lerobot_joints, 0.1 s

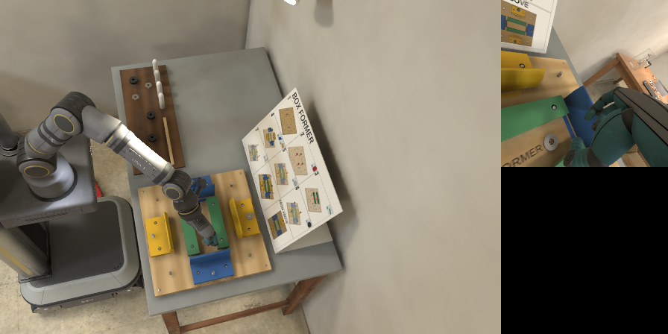R joints 5 29 -33 94 -8 29 39, 485 -311 84, 0 0 -100, 44 -90 0, 18, tips 14 18 90, 14 60 92, 5 37 63. Torso joints 432. Base. Camera 381 -762 1375, 20 44 -88, 96 -25 9
{"j1.pos": 4.9, "j2.pos": 28.9, "j3.pos": -33.3, "j4.pos": 94.3, "j5.pos": -7.6, "j6.pos": 29.2, "j7.pos": 38.9, "grip.pos": 22, "thumb_x.pos": 13.9, "thumb_y.pos": 18.3, "thumb_z.pos": 90.5, "index_x.pos": 13.8, "index_y.pos": 60.4, "index_z.pos": 91.7, "middle_x.pos": 5.5, "middle_y.pos": 36.9, "middle_z.pos": 62.6, "t1.pos": 432.3, "forward.pos": 0.0, "left.pos": 0.0, "turn_left.pos": 0.0}

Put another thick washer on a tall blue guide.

{"j1.pos": -2.2, "j2.pos": 33.9, "j3.pos": -39.0, "j4.pos": 95.0, "j5.pos": -9.2, "j6.pos": 30.2, "j7.pos": 52.5, "grip.pos": 22, "thumb_x.pos": 13.9, "thumb_y.pos": 18.1, "thumb_z.pos": 90.5, "index_x.pos": 13.5, "index_y.pos": 60.4, "index_z.pos": 91.7, "middle_x.pos": 5.5, "middle_y.pos": 36.9, "middle_z.pos": 62.7, "t1.pos": 432.3, "forward.pos": 0.1, "left.pos": 0.2, "turn_left.pos": 0.0}
